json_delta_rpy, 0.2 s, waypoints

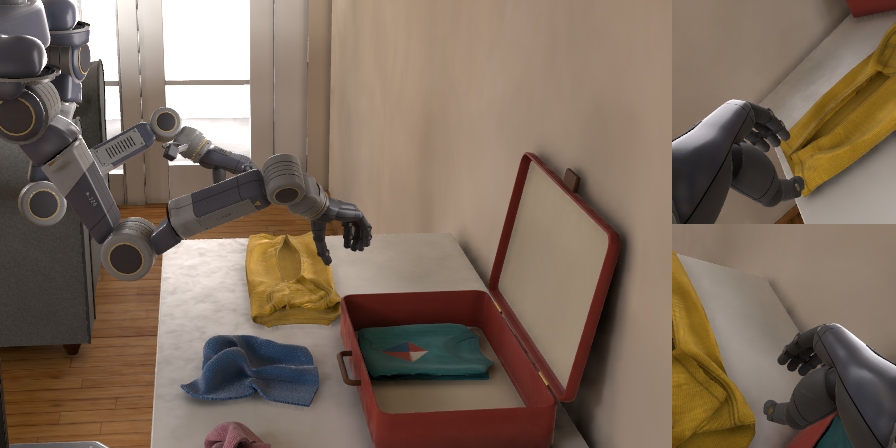R 621 -155 123, 17 14 -98, 73 65 22, 46, tips 15 16 125, 21 77 126, 4 77 125, -13 78 122, -28 80 109. L 454 171 102, 31 -5 -95, -93 21 -31, 46, tips 15 -16 124, 21 -77 125, 4 -77 125, -13 -78 122, -28 -80 109. Base. Camera 420 -1970 858, 10 93 -35, 99 -10 2

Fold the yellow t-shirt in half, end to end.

{"right": {"position": {"x": -4.4, "y": -14.5, "z": -1.7}, "rotation": {"roll": -2.1, "pitch": 2.2, "yaw": 13.3}, "thumb": {"thumb_x": 0.1, "thumb_y": -0.3, "thumb_z": 0.0}, "index": {"index_x": 0.0, "index_y": -0.4, "index_z": 0.0}, "middle": {"middle_x": 0.0, "middle_y": 1.0, "middle_z": 0.0}, "ring": {"ring_x": 0.0, "ring_y": -0.6, "ring_z": 0.0}, "little": {"little_x": 0.1, "little_y": 0.6, "little_z": 0.0}}, "left": {"position": {"x": -3.6, "y": -20.4, "z": 6.3}, "rotation": {"roll": 0.5, "pitch": 3.2, "yaw": -12.2}, "grip": 0.46, "thumb": {"thumb_x": 0.0, "thumb_y": -0.4, "thumb_z": 0.0}, "index": {"index_x": 0.0, "index_y": 0.6, "index_z": 0.4}, "middle": {"middle_x": 0.0, "middle_y": -0.4, "middle_z": 0.0}, "ring": {"ring_x": 0.0, "ring_y": -0.1, "ring_z": 0.0}, "little": {"little_x": 0.0, "little_y": 0.6, "little_z": 0.0}}, "base": {"forward": 0.0, "left": 0.2, "turn_left": 0.0}}
